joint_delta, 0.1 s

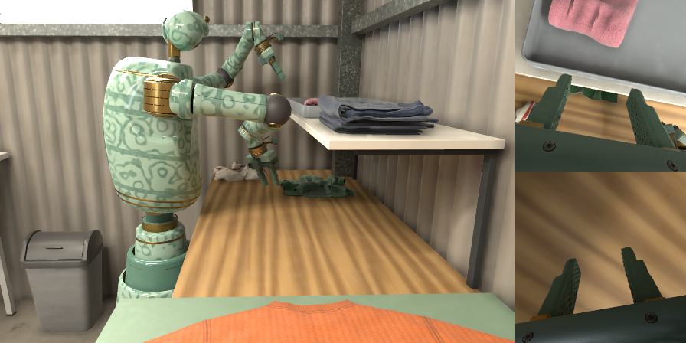R joints 93 4 -110 108 -151 90 40, 407 50 856, 36 7 -93, 68 -70 21, 45. L joints 112 61 -57 114 137 -134 -84, 476 307 1243, 55 -3 -83, -6 -100 0, 60. Torso joints 304. Base. Camera 244 -1334 1229, 8 97 -23, 100 -8 0

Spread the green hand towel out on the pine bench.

R503454475443494457608500 L499501501500499501499500 B500500500
